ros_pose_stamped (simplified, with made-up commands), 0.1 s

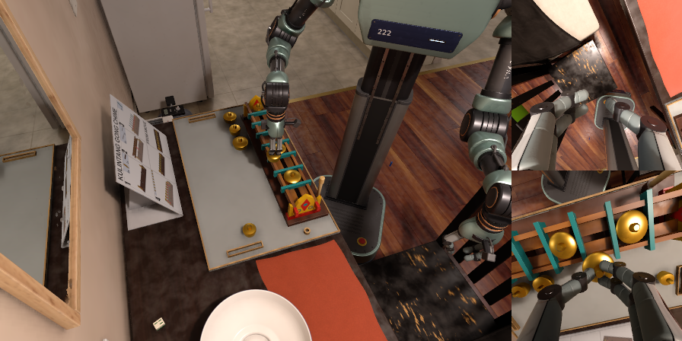R 288 -326 917, 2 1 -100, 90 43 2, 3, tips 0 -10 145, 12 12 147, -12 9 146. L 523 259 967, -1 1 -100, 8 -100 -1, 24, tips 0 21 145, 12 -20 147, -12 -20 146. Base. Camera 1083 -114 1800, -60 -21 -77, -33 94 0
right_pose: {position: {x: 0.2880, y: -0.3262, z: 0.9171}, orientation: {x: 0.533, y: 0.846, z: 0.008, w: 0.008}}
right_gripper: {position: 0.0035}
right_thumb: {thumb_x: 0.0000, thumb_y: -0.0104, thumb_z: 0.1452}
right_index: {index_x: 0.0115, index_y: 0.0119, index_z: 0.1467}
right_middle: {middle_x: -0.0115, middle_y: 0.0085, middle_z: 0.1460}
left_pose: {position: {x: 0.5225, y: 0.2593, z: 0.9674}, orientation: {x: -0.999, y: -0.042, z: 0.003, w: 0.006}}
left_gripper: {position: 0.0235}
left_thumb: {thumb_x: 0.0000, thumb_y: 0.0210, thumb_z: 0.1453}
left_index: {index_x: 0.0115, index_y: -0.0196, index_z: 0.1466}
left_middle: {middle_x: -0.0115, middle_y: -0.0197, middle_z: 0.1464}
base: {forward: 0.0000, left: 0.0000, turn_left: 0.000}

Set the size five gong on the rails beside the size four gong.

right_pose: {position: {x: 0.2367, y: -0.3435, z: 0.9172}, orientation: {x: 0.500, y: 0.866, z: 0.010, w: 0.006}}
right_gripper: {position: 0.0000}
right_thumb: {thumb_x: 0.0000, thumb_y: 0.0019, thumb_z: 0.1398}
right_index: {index_x: 0.0115, index_y: 0.0005, index_z: 0.1418}
right_middle: {middle_x: -0.0115, middle_y: 0.0016, middle_z: 0.1430}
left_pose: {position: {x: 0.5226, y: 0.2591, z: 0.9674}, orientation: {x: -0.999, y: -0.042, z: 0.003, w: 0.007}}
left_gripper: {position: 0.0242}
left_thumb: {thumb_x: 0.0000, thumb_y: 0.0212, thumb_z: 0.1457}
left_index: {index_x: 0.0115, index_y: -0.0203, index_z: 0.1462}
left_middle: {middle_x: -0.0115, middle_y: -0.0194, middle_z: 0.1466}
base: {forward: -0.0002, left: 0.0000, turn_left: 0.000}
